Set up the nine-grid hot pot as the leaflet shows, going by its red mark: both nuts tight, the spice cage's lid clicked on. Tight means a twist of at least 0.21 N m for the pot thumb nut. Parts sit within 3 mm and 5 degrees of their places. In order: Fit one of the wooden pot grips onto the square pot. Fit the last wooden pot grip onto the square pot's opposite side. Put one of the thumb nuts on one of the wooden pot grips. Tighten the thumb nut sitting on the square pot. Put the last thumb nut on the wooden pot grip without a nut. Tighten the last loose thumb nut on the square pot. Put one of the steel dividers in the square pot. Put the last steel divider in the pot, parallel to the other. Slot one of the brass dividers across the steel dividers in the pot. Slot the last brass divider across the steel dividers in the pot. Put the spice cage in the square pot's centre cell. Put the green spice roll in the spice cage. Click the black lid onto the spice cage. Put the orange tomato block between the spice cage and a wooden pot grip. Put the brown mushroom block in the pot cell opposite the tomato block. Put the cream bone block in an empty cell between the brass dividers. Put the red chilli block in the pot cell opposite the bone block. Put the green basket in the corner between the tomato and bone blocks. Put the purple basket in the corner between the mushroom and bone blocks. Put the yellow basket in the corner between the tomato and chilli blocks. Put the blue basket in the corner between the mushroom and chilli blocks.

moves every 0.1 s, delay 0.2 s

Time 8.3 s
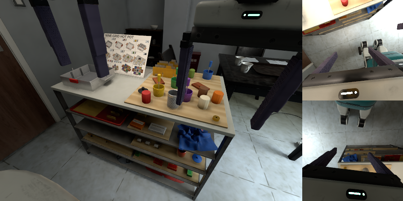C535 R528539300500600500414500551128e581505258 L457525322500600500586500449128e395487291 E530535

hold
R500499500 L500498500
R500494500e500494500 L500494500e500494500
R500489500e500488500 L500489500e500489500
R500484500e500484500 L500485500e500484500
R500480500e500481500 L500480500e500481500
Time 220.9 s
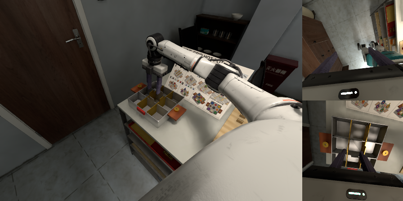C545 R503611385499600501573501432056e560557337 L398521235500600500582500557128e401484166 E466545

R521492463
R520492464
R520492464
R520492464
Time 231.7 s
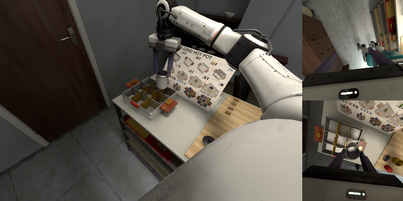C545 R511584386501600500584499446059e565536340 L398521235500600500582500557128e401484166 E466545

L502499499
hold
hold
hold
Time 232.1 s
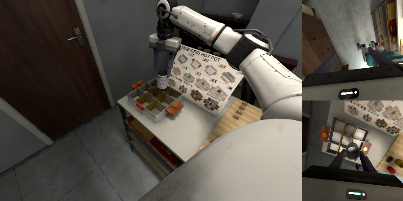C545 R511584387500600500584500446059e566536339 L398521235500600500582500557128e400484167 E466545

hold
hold
R499501501500498500500
R498503503500495500500
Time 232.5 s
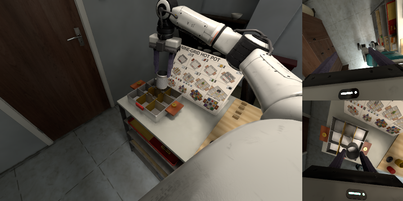C545 R511584386501600500584499446059e566536339 L398521235500600500582500557128e400484166 E466545

R496506505500490500500
R495509507500486500500
R494510508500485500500
R493510509500484500500
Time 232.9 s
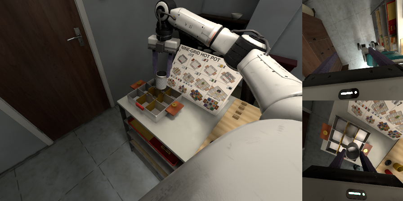C545 R510587389501600500591499459059e563537340 L398521235500600500582500557128e401484166 E466545

R493510509501483500500
R493511509501483501500
R495511508500484501500
R495510507500486500500
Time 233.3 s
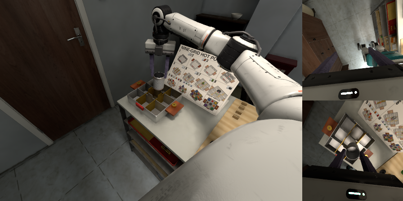C545 R507591392501600500598500481059e560538340 L398521235500600500582500557128e401484166 E466545

R495507506501490500500
R497504504501494500500
R499502502500497500500
hold
